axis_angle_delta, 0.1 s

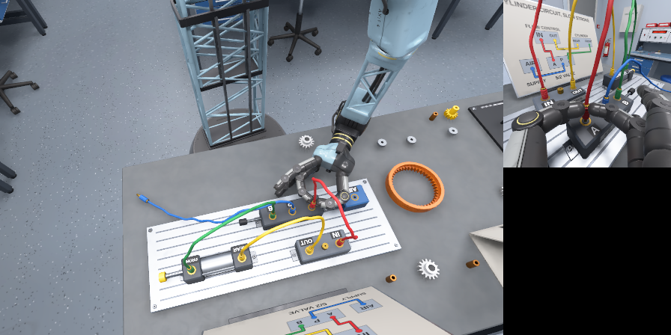R 682 -21 85, 62 -76 -19, -77 -63 1, 4, tips 0 -16 158, 30 95 176, 0 12 160, -30 95 176. Base. Camera 906 -272 781, -48 18 -86, 37 93 -2

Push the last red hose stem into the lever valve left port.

position: -0.3 0.3 -0.7; rotation: 0.68 0.71 0.17 0.4; gripper: 0.0; thumb: 0.0 1.8 -1.2; index: 0.0 0.0 0.0; middle: 0.0 -2.9 -2.2; ring: 0.0 0.0 0.0
base: 0.0 0.0 0.0
